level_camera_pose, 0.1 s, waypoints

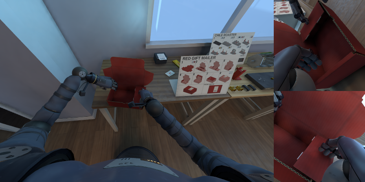R 23 525 336, -21 95 23, 0 -23 97, 85, tips 15 -4 124, 21 97 125, 4 96 125, -13 96 122, -27 97 106. L -194 511 419, 1 94 35, -100 -1 6, 55, tips 14 -11 124, 21 -83 125, 4 -81 125, -13 -84 122, -28 -83 110. Base. Head 5 52. Camera 1404, 0 79 62, 100 0 0
R506631334479595523500477597085t500500500i500500500m500500500r500500500l500500500 L452628355501594535400499506055t500500500i500500500m500500500r500500500l500500500 B500500500 E500500

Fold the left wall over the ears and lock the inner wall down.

R506635333478596517500483599070t500499500m499484500r499499501l500501500 L459623352500599513400499508060t500502500i500498500m500497500r500499500l500496499 E498496
